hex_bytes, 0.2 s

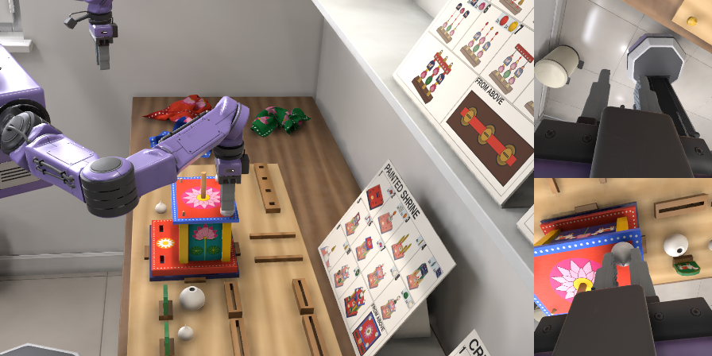R -42 808 1300, 1 100 0, 16 0 -99, 20. L -439 713 1880, 1 100 0, 41 0 -91, 32. Base. Camera 1012, 3 50 87, 100 -6 0

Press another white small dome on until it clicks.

80380B779800800800960800800800800800800A8E800800800
